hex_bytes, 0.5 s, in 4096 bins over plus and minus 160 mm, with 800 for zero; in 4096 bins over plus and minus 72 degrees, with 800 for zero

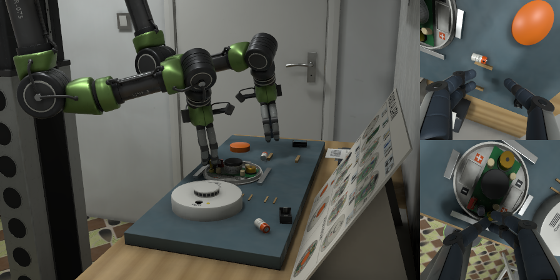R -14 362 1065, 14 99 -8, 22 -11 -97, 0, tips 0 -8 145, 12 10 146, -12 3 145. L 162 342 1208, 12 98 -16, 10 15 98, 48, tips 0 33 146, 12 -32 147, -12 -32 147. Base. Camera 431, -1 28 96, 100 3 0

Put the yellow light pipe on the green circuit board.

7FE7FC7FD800800800FFF800800800800800800800800800659A2185C85D841C069E5800800800800800800800800800800800800
